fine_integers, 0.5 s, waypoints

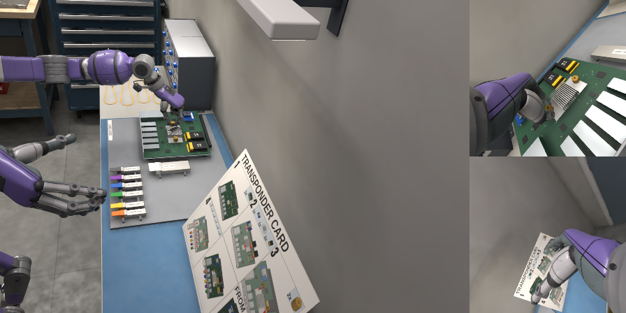R 421 -356 414, 86 43 -26, 35 -89 -30, 96, tips 15 -12 123, 21 106 124, 4 106 125, -13 107 122. L 659 295 54, 0 1 -100, -93 36 1, 2, tips 15 -36 124, 16 -60 125, 7 -45 63, -10 -43 55. Base. Camera 487 -845 815, 28 74 -61, 96 -27 11
42121,-35564,41415,-21811,-1530,-15413,9600,1495,-1204,12306,2111,10565,12424,395,10633,12532,-1254,10669,12162,65938,29482,5449,-17826,25856,139,173,1522,-3572,12374,1567,-6008,12495,688,-4482,6283,-1012,-4305,5540,0,0,0

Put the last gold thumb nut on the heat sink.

42125,-35590,41372,-21821,-1521,-15393,9600,1492,-1200,12307,2111,10563,12425,393,10631,12533,-1256,10666,12163,65970,29361,5568,-10364,29660,4,55,1632,-5020,11862,1846,-4392,11907,685,-4487,6280,-1010,-4309,5533,-25,29,0
